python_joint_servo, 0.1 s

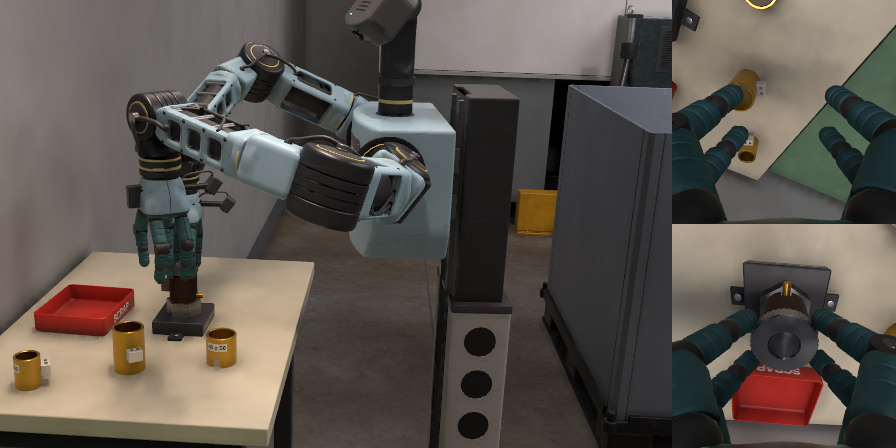R joints 119 -5 -115 82 -56 70 164, 418 88 964, 0 -1 -100, -1 100 -1, 38, tips 19 -27 131, 19 28 131, -19 28 131, -19 -28 131. L joints 125 72 -109 114 106 -99 -20, 409 309 1041, -1 0 -100, -47 88 0, 59, tips 19 38 131, 19 -38 131, -19 -38 131, -19 38 131. Torso joints 665. Base. Camera 178 1471 1450, -2 -96 -28, -100 1 3
right.servo_j([2.072, -0.088, -2.008, 1.428, -0.975, 1.230, 2.858])
right.gripper.move(0.038)
right.move_thumb(0.019, -0.027, 0.131)
right.move_index(0.019, 0.028, 0.131)
right.move_middle(-0.019, 0.028, 0.131)
right.move_ring(-0.019, -0.028, 0.131)
left.servo_j([2.186, 1.251, -1.906, 1.998, 1.848, -1.724, -0.342])
left.gripper.move(0.059)
left.move_thumb(0.019, 0.038, 0.131)
left.move_index(0.019, -0.038, 0.131)
left.move_middle(-0.019, -0.038, 0.131)
left.move_ring(-0.019, 0.038, 0.131)
torso.move(0.665)
base.move(0.000, 0.000, 0.000)

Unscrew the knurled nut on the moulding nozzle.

right.gripper.move(0.021)
right.move_thumb(0.019, -0.023, 0.131)
right.move_index(0.019, 0.023, 0.131)
right.move_middle(-0.019, 0.029, 0.131)
right.move_ring(-0.019, -0.029, 0.131)
left.gripper.move(0.060)
